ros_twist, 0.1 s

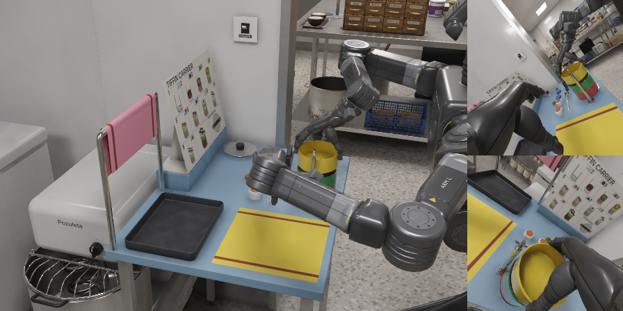R 383 -35 972, 2 4 -100, 100 -5 2, 96, tips 15 -19 119, 20 111 121, 4 109 125, -12 106 122, -28 104 102. L 449 249 1029, 9 -49 -86, -15 85 -50, 96, tips 15 12 123, 21 -106 124, 4 -106 125, -13 -107 122, -28 -104 102. Base. Camera 234 1314 1642, 26 -85 -45, -96 -29 0

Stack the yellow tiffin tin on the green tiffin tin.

right_twist: {linear: {x: -0.001, y: 0.003, z: -0.015}, angular: {x: 0.07, y: -0.08, z: 0.00}}
right_gripper: {position: 0.096}
right_thumb: {thumb_x: 0.000, thumb_y: 0.000, thumb_z: 0.000}
right_index: {index_x: 0.002, index_y: 0.010, index_z: -0.001}
right_middle: {middle_x: 0.000, middle_y: 0.000, middle_z: 0.000}
right_ring: {ring_x: -0.001, ring_y: -0.014, ring_z: 0.006}
right_little: {little_x: 0.000, little_y: 0.000, little_z: 0.000}
left_twist: {linear: {x: 0.000, y: 0.000, z: 0.000}, angular: {x: 0.00, y: 0.00, z: 0.00}}
left_gripper: {position: 0.096}
left_thumb: {thumb_x: 0.000, thumb_y: 0.000, thumb_z: 0.000}
left_index: {index_x: 0.000, index_y: 0.000, index_z: 0.000}
left_middle: {middle_x: 0.000, middle_y: 0.000, middle_z: 0.000}
left_ring: {ring_x: 0.000, ring_y: 0.000, ring_z: 0.000}
left_little: {little_x: 0.000, little_y: 0.000, little_z: 0.000}
cmd_vel: {linear: {x: 0.000, y: 0.000}, angular: {z: 0.00}}
